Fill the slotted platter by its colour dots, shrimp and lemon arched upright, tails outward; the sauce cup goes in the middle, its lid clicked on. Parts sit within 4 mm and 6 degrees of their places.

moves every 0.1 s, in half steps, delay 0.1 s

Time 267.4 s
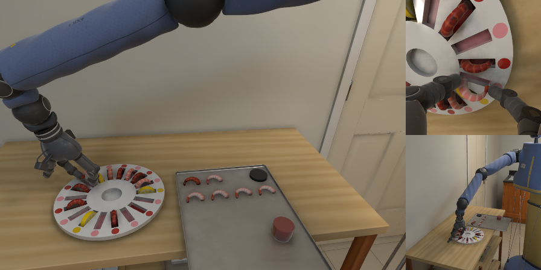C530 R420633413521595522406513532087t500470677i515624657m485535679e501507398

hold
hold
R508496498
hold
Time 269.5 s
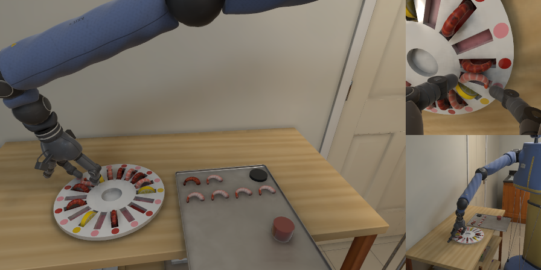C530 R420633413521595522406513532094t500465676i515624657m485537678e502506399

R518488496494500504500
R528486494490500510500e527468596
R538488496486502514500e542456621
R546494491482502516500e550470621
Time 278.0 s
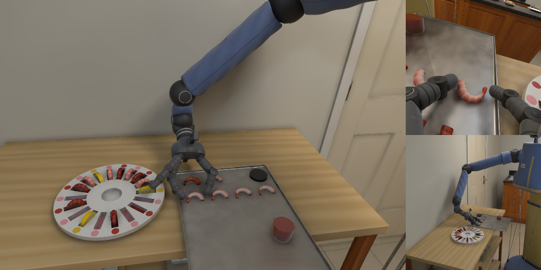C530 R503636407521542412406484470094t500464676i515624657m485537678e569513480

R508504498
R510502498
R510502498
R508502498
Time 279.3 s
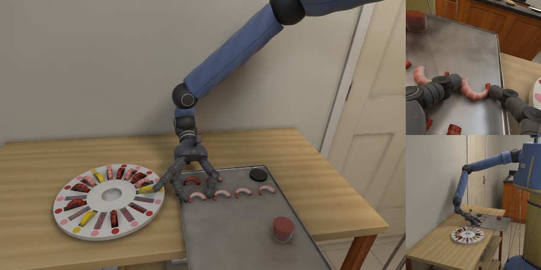C530 R505638407521542412406483470086t500472676i515624657m485536679e570514480

Rt500509498m500493499
hold
Rt500509498
hold
Rt500508498
Rt500508498
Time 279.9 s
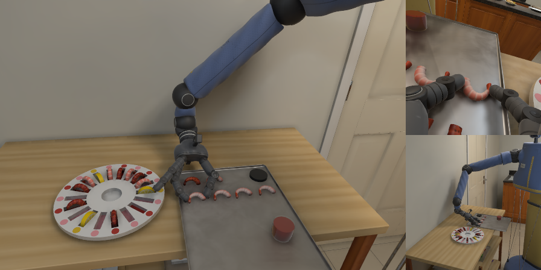C530 R505638407521542412406483470083t500476676i515624657m485537679e570514480

Rt500508498
R500494496
R500488496
R492470496506500500500
R478454494512500502500
R452444489524500506500t500499500
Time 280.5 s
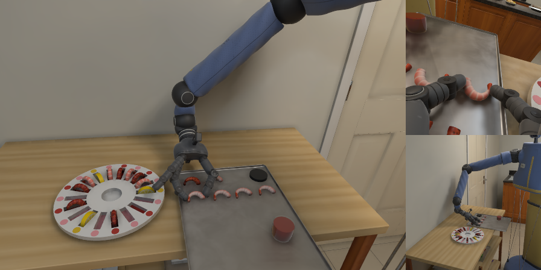C530 R504634407521545413406484470082t500477676i515624657m485538679e571510482

R428442485536502510500e478436504
R408450481544502513500t500501499m500492499e460434491
R396462477550502515500e440436477
R390476477554502517500t500506498m500494499e424440463
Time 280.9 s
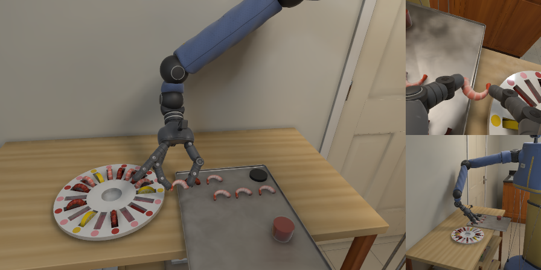C530 R487624404516568428407486466084t500474677i515624657m485536679e563497481

R390484477556504517500t500508498e415446451
R390488477556504515500e407452437
R390488475556502515500e393454419
R390490475556502517500e387456403
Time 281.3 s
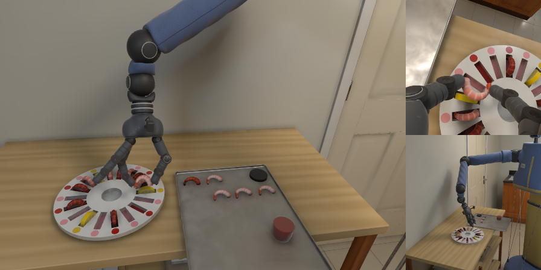C530 R465622401507589456407490464083t500476676i515624657m485537679e549488472

R388494475558502517500e389480393
R390504477558504515500e397524385
R394512475556504515500e406554377
R406524477552502513500e412550369
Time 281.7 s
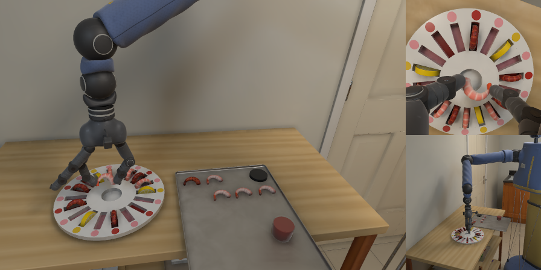C530 R438622398496600499407496463082t500476676i515624657m485537679e521487445

R420530479544502511500
R446526485532500508500
R472518490520500506500
R492510496
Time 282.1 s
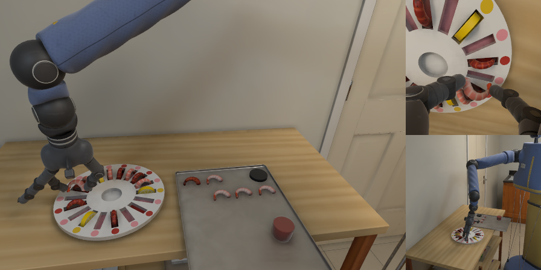C530 R423627395491596525407500463082t500476676i515624657m485537679e510491427

hold
R502500500
hold
hold
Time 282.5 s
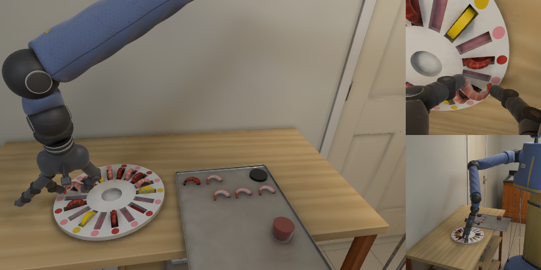C530 R421628395489595528407500463082t500476676i515624657m485537679e509492424

R500506498
R500514502500500498500
R500520504
R498520506
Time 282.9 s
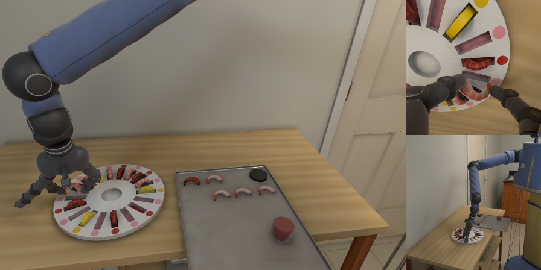C530 R421631396490595528407501463082t500476676i515624657m485537679e509495423

R498514504502498500500
R500506500
R500500498500500500500
hold
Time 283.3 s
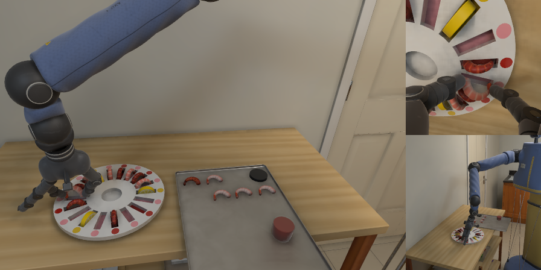C530 R421634397490595529407502462082t500476676i515624657m485537679e508496422

hold
hold
Rt500496499m500504500
Rt500497499m500505500
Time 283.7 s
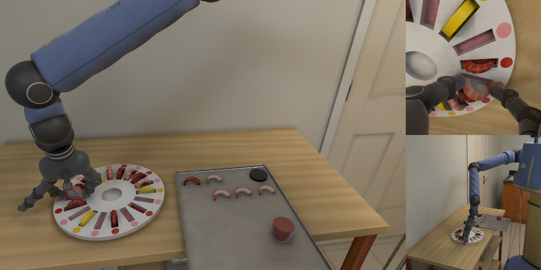C530 R420634397490595528407501463082t500476676i515624657m485537679e508496422

Rt500497499m500505500
Rt500494500m500502500
Rt500493501m500499500
Rt500493501m500499499
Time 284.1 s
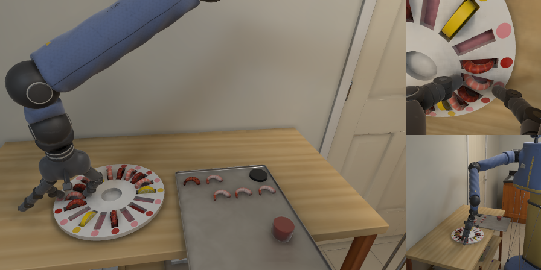C530 R420634397490595528407501463090t500471676i515624657m485542679e508496422

Rt500494500m500499499
hold
Rt500499500
hold
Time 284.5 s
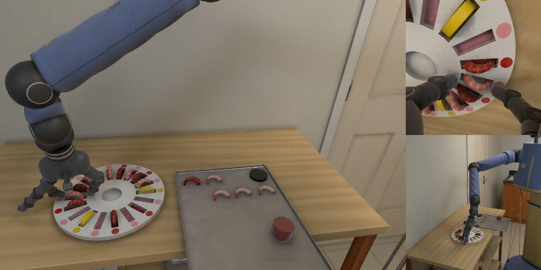C530 R420634397490595528407501463096t500465676i515624657m485541678e508496422

Rt500501500
hold
R502494498
R506484498498500500500t500500499
R514470498496500498500
R538458504486500496500e523472554
R562452511476500494500e547462589
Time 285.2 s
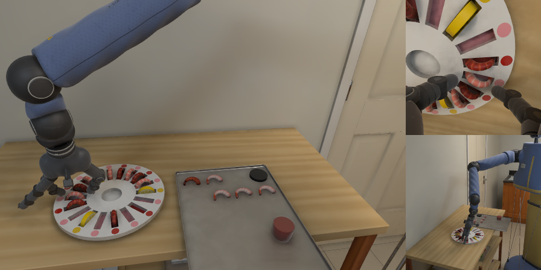C530 R422631397491596527407501463095t500465675i515624657m485541678e509494425

R584458515466500492500e563466609
R594468515462498492500e581484617
R604484517458498489500e596510621
R608488517454500487500e605520615
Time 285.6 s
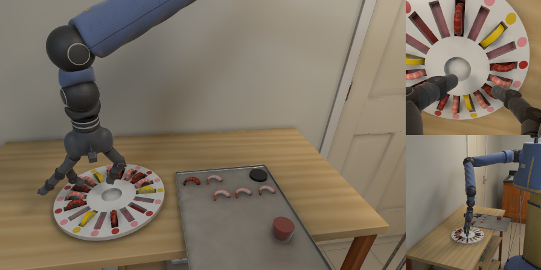C530 R441622400495600502408497462096t500465675i515624657m485541678e529487454

R612496515452500487500e611530605
R614498515452498487500e615538597
R616502517450498487500e615542585
R618502517450500487500e615544573
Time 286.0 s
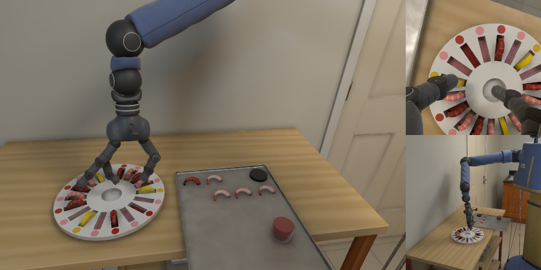C530 R462622402502596473407492463096t500465675i515624657m485541678e547491471

R620502520450500487500e611544563
R620504518450498485500e605544551
R616506517450498487500e592544539
R614512515450498487500e582546527
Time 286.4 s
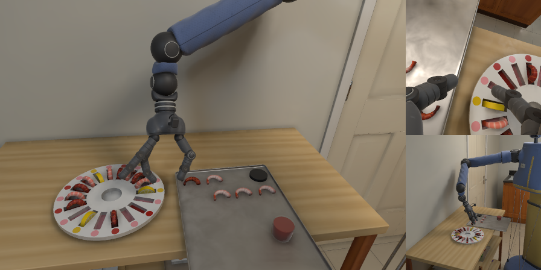C530 R487622405510581442407487466096t500465675i515624657m485541678e571499485

R614520515452498487500e568546517
R612532513454498487500e552550509
R594536511462500488500
R568538509472500492500
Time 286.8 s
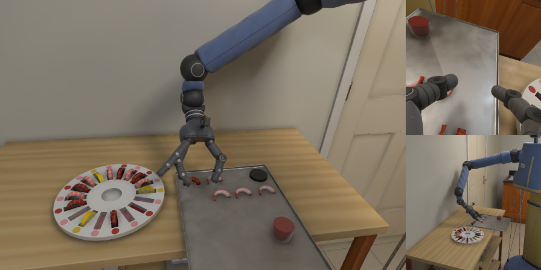C530 R514627409517552417406484471096t500465675i515624657m485541678e590511490

R542534503482498494500
R518526498
R504514496
hold
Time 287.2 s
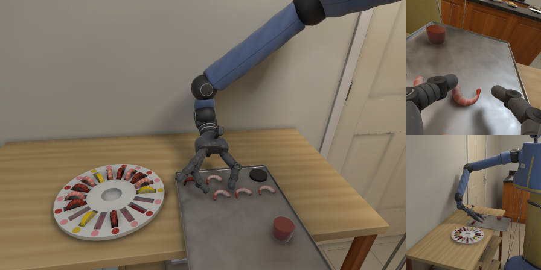C530 R521633410519542411405484472096t500465675i515624657m485541678e589515489

hold
Rm500498500
Rm500496500
hold
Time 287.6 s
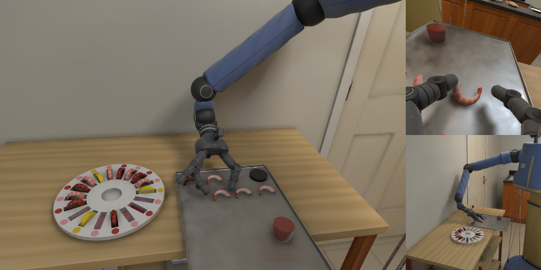C530 R521633410519542412405484472095t500465675i515624657m485539678e589515489

hold
hold
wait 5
R504500498500498500500
R506502498500490500500
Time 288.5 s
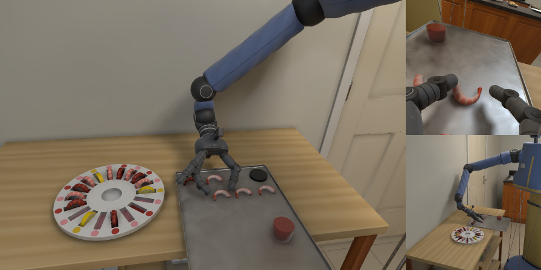C530 R521633410520542412406484471094t500465675i515624657m485537678e588515488

R506504498500488500500
R502504496
R502508498
R502508498
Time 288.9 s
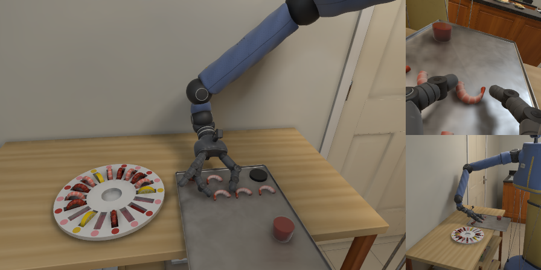C530 R522635410524542413407484467094t500465675i515624657m485537678e583515487

R502508496
R502508496
R500508496
R500504496
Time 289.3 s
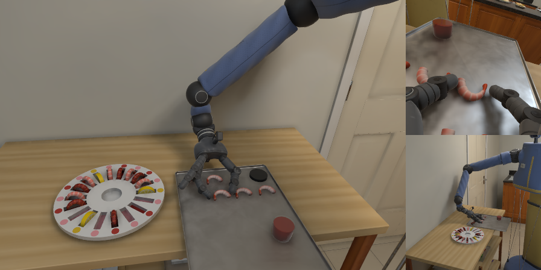C530 R522638410524542413407484466094t500465675i515624657m485537678e582516486

hold
R502498498
Rm500499500
hold
